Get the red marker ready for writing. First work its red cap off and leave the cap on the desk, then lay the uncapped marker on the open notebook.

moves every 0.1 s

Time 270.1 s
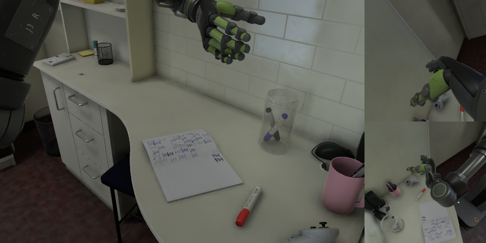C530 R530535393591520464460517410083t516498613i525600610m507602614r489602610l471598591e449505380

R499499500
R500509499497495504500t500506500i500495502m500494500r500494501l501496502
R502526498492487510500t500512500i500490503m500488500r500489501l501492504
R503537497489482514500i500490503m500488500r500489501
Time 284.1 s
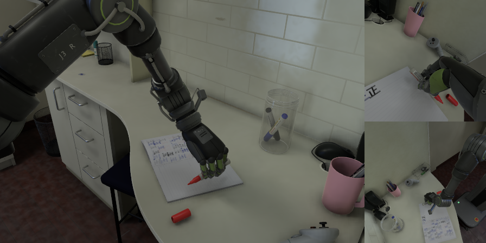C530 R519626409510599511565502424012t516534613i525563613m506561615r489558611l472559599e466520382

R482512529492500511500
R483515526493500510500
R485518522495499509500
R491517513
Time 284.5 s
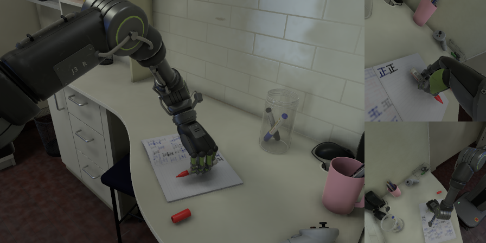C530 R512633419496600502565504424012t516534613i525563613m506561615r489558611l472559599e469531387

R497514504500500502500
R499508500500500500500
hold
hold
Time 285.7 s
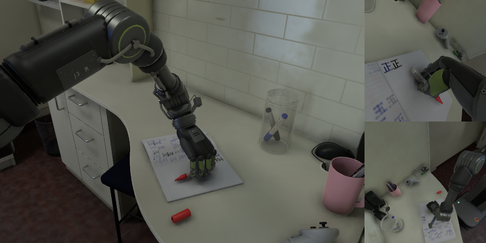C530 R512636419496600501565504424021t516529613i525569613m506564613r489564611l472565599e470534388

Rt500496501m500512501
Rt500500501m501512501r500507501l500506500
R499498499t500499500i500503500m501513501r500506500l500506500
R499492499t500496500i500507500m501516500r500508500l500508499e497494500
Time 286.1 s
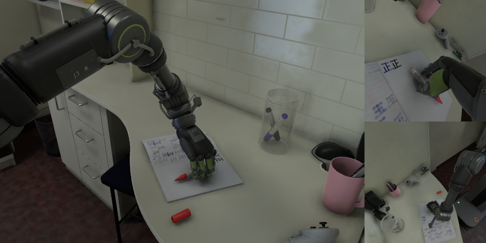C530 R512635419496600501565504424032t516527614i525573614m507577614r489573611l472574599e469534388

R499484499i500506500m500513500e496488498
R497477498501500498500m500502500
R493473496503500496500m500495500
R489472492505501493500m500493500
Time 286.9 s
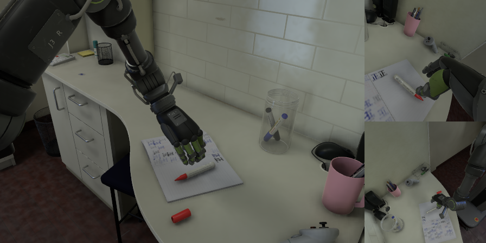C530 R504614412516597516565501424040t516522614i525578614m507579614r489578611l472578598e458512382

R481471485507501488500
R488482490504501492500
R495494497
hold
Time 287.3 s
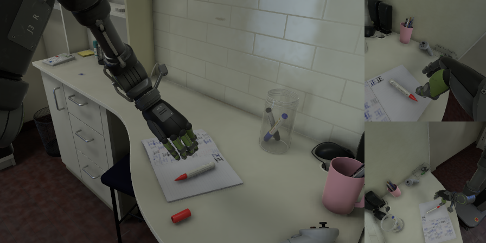C530 R500608409526594521565499424040t516522614i525578614m507579614r489578611l472578598e447504379

hold
hold
hold
R499499500
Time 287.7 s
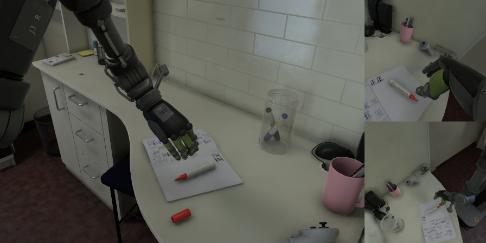C530 R500608409525595521565499424040t516522614i525578614m507579614r489578611l472578598e448504379

hold
hold
hold
hold
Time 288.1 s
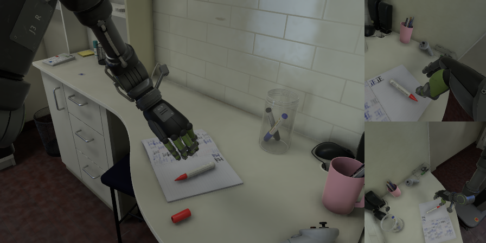C530 R500608409525595521565499424040t516522614i525578614m507579614r489578611l472578598e448504379

hold
hold
hold
hold
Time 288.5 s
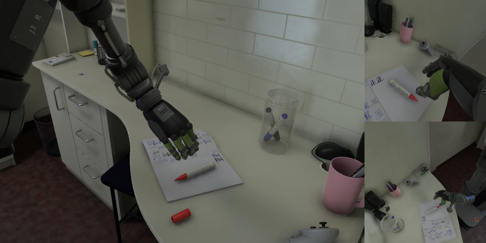C530 R500608409525595521565499424040t516522614i525578614m507579614r489578611l472578598e448504379

done
